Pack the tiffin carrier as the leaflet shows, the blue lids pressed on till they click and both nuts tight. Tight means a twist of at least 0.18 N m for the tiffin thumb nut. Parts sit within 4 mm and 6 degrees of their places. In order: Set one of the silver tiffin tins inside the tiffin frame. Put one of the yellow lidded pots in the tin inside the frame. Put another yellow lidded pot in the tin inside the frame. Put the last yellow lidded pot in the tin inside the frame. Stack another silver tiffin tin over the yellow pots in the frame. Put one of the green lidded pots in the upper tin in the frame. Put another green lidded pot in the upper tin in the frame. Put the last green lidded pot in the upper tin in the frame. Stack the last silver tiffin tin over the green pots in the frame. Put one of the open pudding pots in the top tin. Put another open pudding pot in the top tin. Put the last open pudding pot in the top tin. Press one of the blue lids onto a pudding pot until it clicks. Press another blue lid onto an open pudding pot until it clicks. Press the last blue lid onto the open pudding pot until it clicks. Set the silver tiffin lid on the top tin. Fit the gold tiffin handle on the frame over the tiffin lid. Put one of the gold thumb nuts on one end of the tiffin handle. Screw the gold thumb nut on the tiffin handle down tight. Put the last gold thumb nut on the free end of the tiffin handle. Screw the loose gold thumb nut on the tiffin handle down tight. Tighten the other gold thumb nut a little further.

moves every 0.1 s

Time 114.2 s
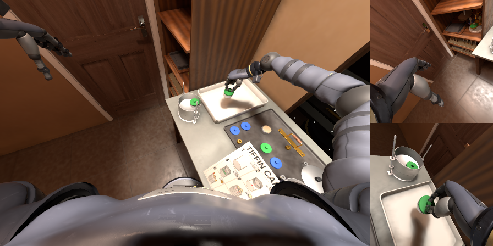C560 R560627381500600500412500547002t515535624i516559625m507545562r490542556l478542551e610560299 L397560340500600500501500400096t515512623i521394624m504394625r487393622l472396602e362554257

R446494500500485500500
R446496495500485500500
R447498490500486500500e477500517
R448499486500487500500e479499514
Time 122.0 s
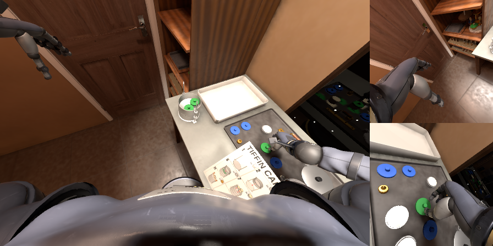C560 R609650306500600500539500592015t516526625i515568625m506543574r490540566l478539560e637550234 L397560340500600500501500400096t515512623i521394624m504394625r487393622l472396602e362554257

hold
hold
hold
hold
R501507501t499506500i500495500
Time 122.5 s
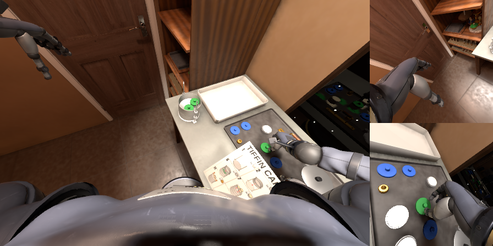C560 R609650306500600500539500592015t516526625i515568625m506543574r490540566l478539560e637550235 L397560340500600500501500400096t515512623i521394624m504394625r487393622l472396602e362554257

R501514501
R501516500t500506500i501494500
R501514500t500506500i501494500
R500508499t500506500i501494500
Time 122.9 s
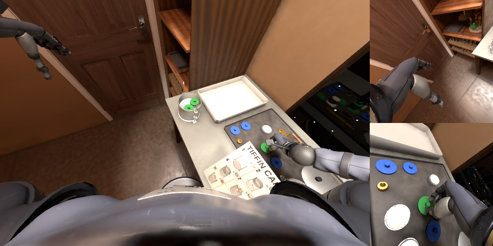C560 R609656306500600500539500592006t515532625i516561626m506544574r490540566l478539560e637552240 L397560340500600500501500400096t515512623i521394624m504394625r487393622l472396602e362554257

Rt500501499i500494500
Rt500502499i500497500
Rt501506498i501494498l501500499
Rt501512497i501491496m500500497r500500497l501501498
